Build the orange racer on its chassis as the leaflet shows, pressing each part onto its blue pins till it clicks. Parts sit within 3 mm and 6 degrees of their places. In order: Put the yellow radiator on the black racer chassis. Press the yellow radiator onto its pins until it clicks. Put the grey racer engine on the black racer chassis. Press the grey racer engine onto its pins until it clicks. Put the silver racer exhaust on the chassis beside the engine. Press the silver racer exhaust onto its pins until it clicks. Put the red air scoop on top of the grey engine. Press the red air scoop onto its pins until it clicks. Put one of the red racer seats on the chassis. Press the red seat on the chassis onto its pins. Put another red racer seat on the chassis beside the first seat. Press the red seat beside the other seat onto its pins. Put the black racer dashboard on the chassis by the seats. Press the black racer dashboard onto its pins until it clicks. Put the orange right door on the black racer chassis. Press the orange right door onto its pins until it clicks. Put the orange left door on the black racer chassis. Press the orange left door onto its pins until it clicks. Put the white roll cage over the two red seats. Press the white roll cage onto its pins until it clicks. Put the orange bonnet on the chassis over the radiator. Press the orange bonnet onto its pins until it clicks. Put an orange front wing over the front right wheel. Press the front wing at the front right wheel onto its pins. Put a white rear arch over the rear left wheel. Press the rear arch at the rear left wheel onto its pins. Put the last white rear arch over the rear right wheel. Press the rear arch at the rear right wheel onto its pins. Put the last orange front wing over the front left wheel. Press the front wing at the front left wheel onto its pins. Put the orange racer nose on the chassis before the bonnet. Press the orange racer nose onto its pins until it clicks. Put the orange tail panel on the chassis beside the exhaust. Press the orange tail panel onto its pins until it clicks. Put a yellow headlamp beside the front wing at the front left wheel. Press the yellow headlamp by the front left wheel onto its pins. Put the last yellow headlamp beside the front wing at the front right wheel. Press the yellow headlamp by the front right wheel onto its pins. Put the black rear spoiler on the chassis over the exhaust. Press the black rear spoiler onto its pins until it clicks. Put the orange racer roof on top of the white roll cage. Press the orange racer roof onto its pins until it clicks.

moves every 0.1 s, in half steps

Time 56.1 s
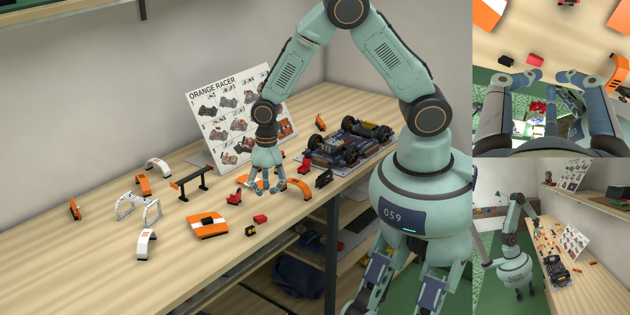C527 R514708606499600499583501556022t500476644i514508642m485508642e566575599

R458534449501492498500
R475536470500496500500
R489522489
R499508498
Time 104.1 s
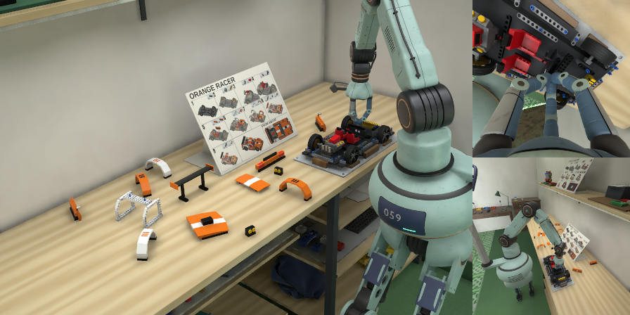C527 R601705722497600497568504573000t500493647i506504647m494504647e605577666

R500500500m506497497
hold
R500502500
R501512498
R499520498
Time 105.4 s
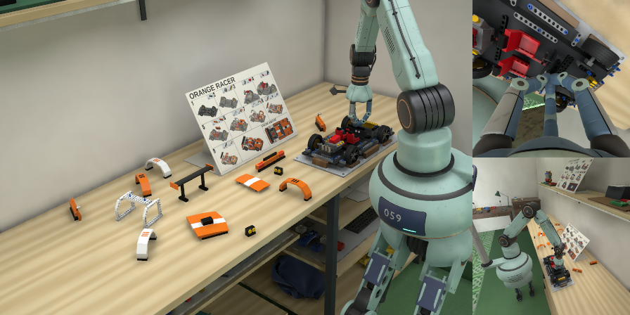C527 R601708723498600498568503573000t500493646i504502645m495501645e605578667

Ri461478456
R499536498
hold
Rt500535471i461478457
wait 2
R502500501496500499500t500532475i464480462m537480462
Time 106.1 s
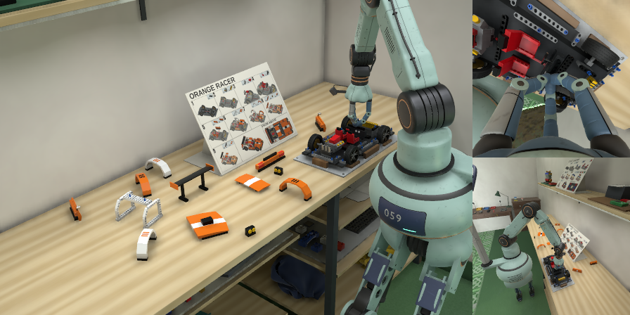C527 R601708722498600498568503573000t500493646i504502644m495501644e604579667

R502496499494500500500t500519487i478488482m523488482
R496480507498504501500t500501498i498499498m502500498
R486462519500510500500t500493501i508505502m493505502
R471474544501520498500t500482500i517510501m484511501
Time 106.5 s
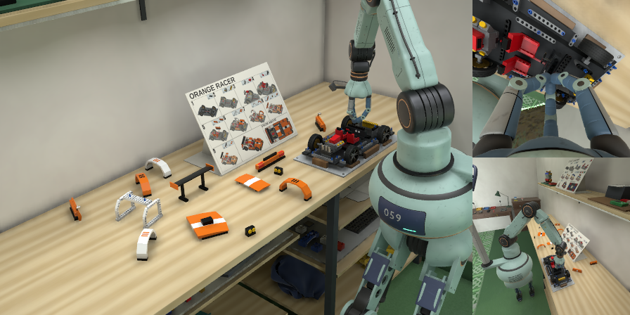C527 R600703724497600496571505571001t500491646i507503645m493503645e605577666

R457500567501530496500t500480500i518511501m482512501
R446514585501536496500
R441514588501538498500t500494500
R440514589502540499500i503502500
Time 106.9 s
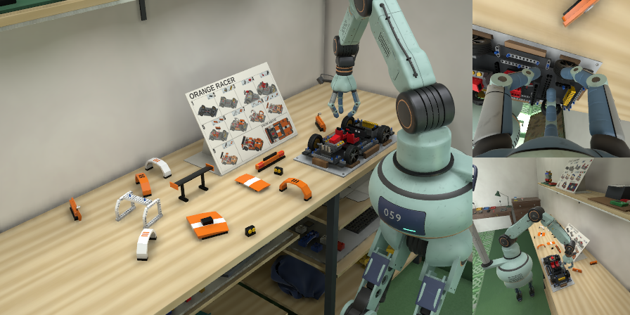C527 R589704741499600496586503550040t500471646i524514646m476514646e599588675

R442514590504540499500
R443514586504538499500
R450514578502534499500
R464522555502524499500
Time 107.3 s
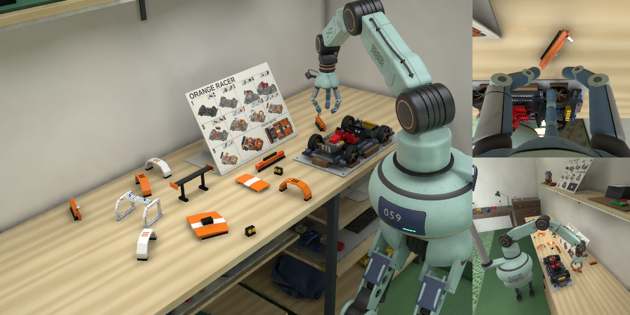C527 R577707759500600497597501524042t500471646i525514646m475515646e594605685

R479530530502514499500
R491522512502506501500
hold
hold
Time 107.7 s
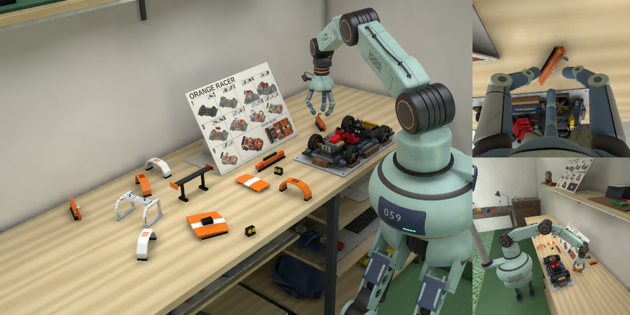C527 R574712763500600498598500517042t500471646i525514646m475515646e593611688

R502500501502500501500
hold
R500500500
R500502500
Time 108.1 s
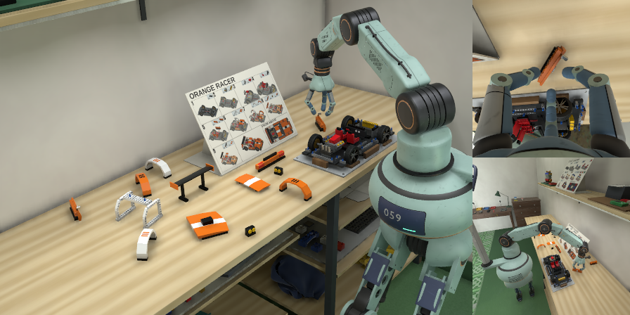C527 R574712764500600499598500517042t500471646i525514646m475515646e593611688

R500522500500502500500
R498544499502504501500t500504500i496498500m504498500
R498552499502504501500
R500544500t500504500i496498500m504498500
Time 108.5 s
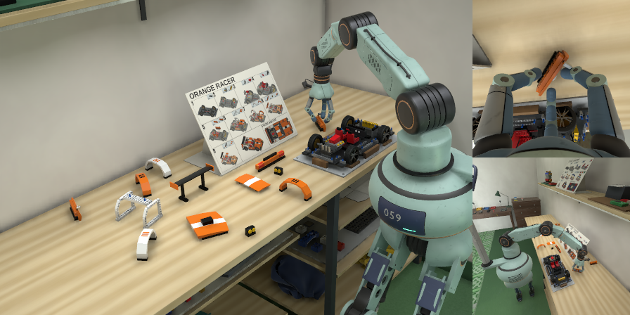C527 R574721763500600499599500515035t500475646i522513646m478513647e593615689

R500526500t500504500i496497500m504497500
Rt500504500i496498500m504497500
Rt500504500i496497500m504497500
R500500500t500504500i496498500m504498500
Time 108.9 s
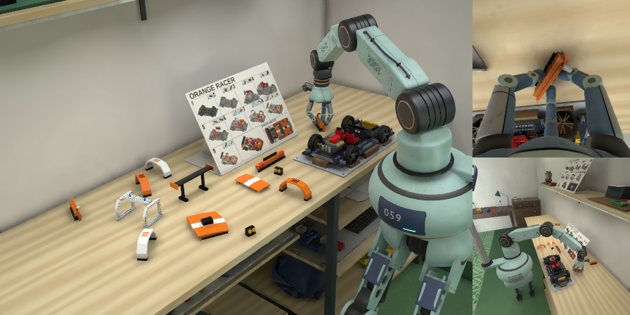C527 R574723763500600500599500515026t500479646i518510647m482510647e592617690

Rt500504500i496498500m504498500
Rt500499500i496497500m505497500
Ri495497500m505497500
Ri495496500m505497500
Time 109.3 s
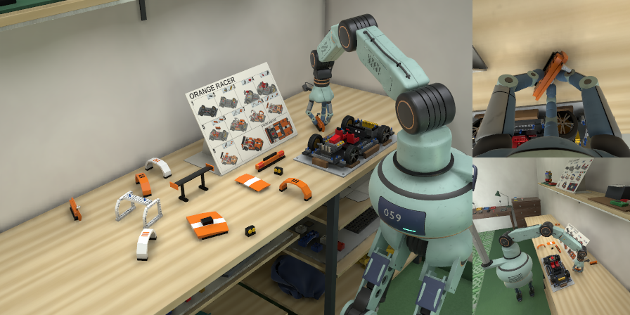C527 R574723763500600500599500515021t500478647i514509647m486508647e592617690

Ri495496500m505496500
R500498500i494496499m506496499
R500482500i494496499m506496499
R500464500i494496499m506496499
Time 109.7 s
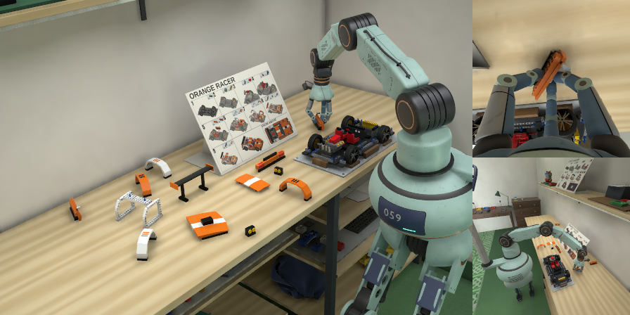C527 R574720764500600500599500515014t500476647i509506648m491506648e593616690

R500456500i494496499m506496499
R500460500t500506498i494496496m506496496
R500476500t500514494i485490489m515491489
Rt500522489i477486480m523486480
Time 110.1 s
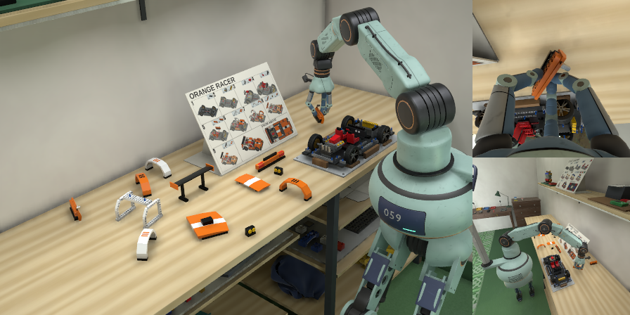C527 R574713763500600500599500515009t500477647i506504646m494504646e593611688

R500500500t500523488i475485479m524485479
Rm524485480
R501498496
R512484478500508500500
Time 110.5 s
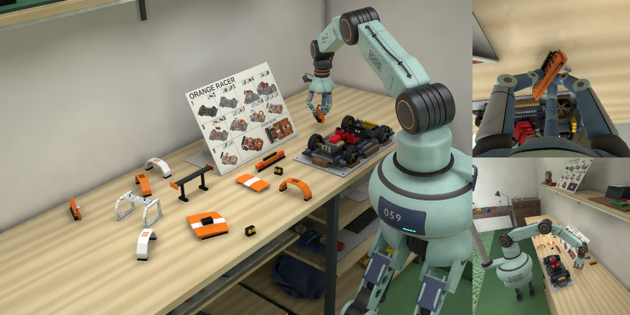C527 R575713763500600499599500514008t500479646i505505646m495505646e593611688

R525468455499518498500t500521490
R537452433497526495500
R545442417497530495500
R551438410497532495500
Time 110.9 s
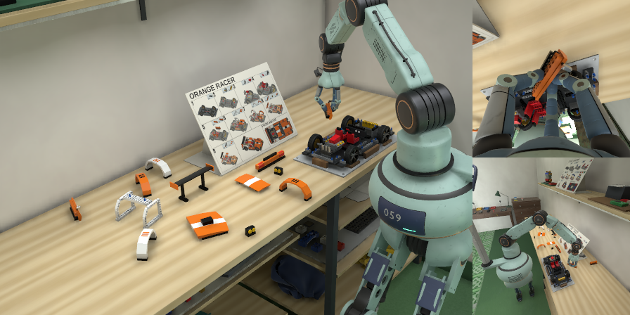C527 R583702747502600498600498494008t500479646i505505646m495505646e595594679

R552442406497534495500
R553452403495536495500
R554464401495536495500
R554480401496538493500
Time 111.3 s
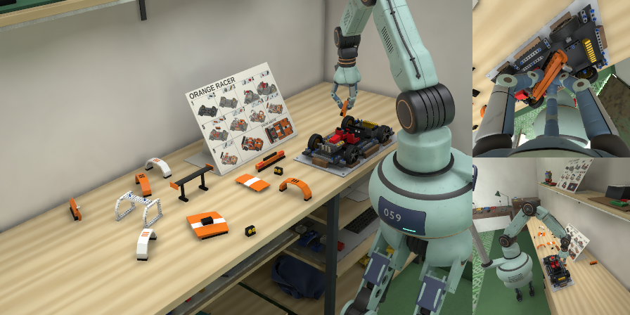C527 R595692726505600496595494468008t500479646i505505646m495505646e601576663

R556492399496538493500
R556506399498538493500
R552520406498536493500
R541546424498534493500
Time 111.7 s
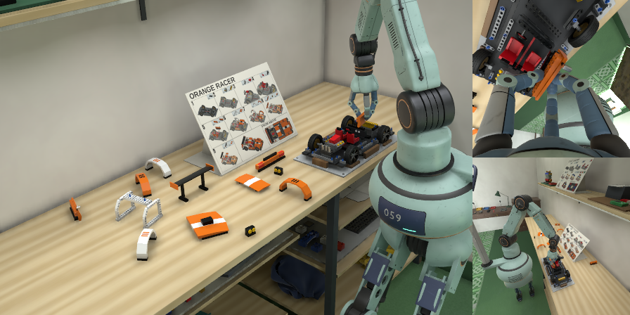C527 R607695705508599493581490443008t500479646i505505646m495505646e605568652

R529568448498528493500
R514570473497518495500
R505556491499510498500
R501530498
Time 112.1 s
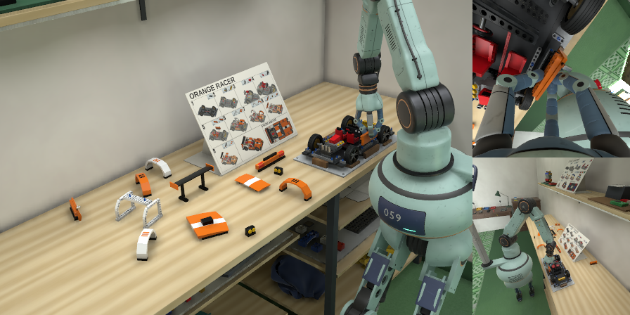C527 R609709700510599491573486433008t500479646i505505646m495505646e604572659

R500508500
hold
hold
R500504500499502496500
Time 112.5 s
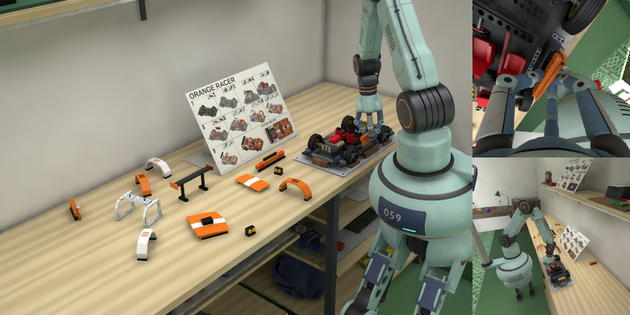C527 R609709700510599491573486433008t500479646i505505646m495505646e603573659

R500506500496502493500
R499510502495500495500
R500512500
R500512500501500498500
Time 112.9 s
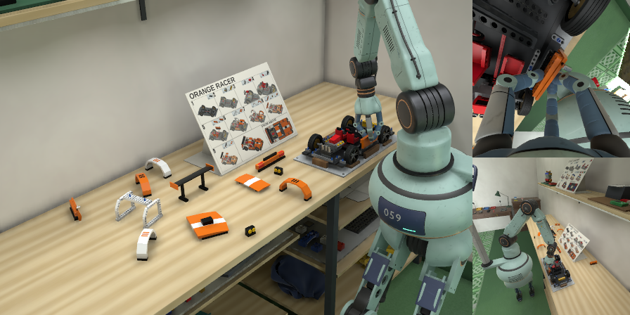C527 R610712700514598488572482433008t500479646i505505646m495505646e602575662

R500510500
R500506500
hold
hold
Rt500516493i481488486m518488486
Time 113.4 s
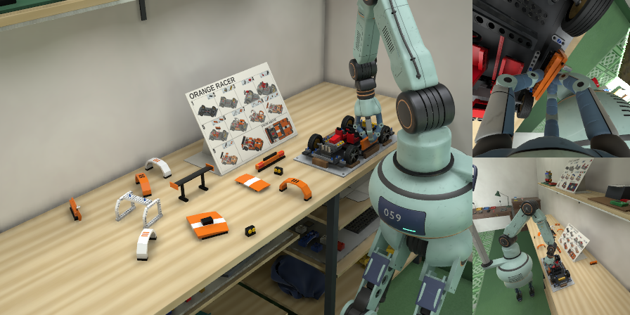C527 R610713700514598489572482433008t500479646i505505646m495505646e601575662

Rt500506498i493496496m507496496
Rt500499500i501500500m499500500
Rt500497500i503501500m497502500
Rt500495500i504502500m496502500
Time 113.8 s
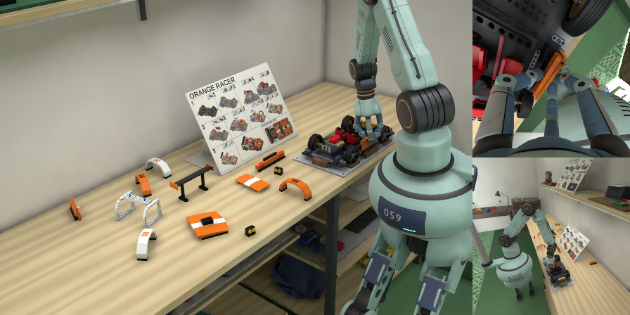C527 R610713700514598489572482433012t500476646i507506647m493506647e601575662

Rt500492500i513506500m487506500
Ri514506500
Rt500499500i510504500
Rt500505500m495502500
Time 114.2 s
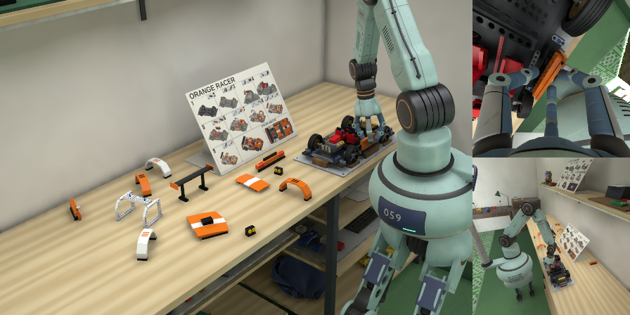C527 R610713700514598489572482433034t500469646i519511646m482511646e601575662

Rt500507500
hold
hold
hold
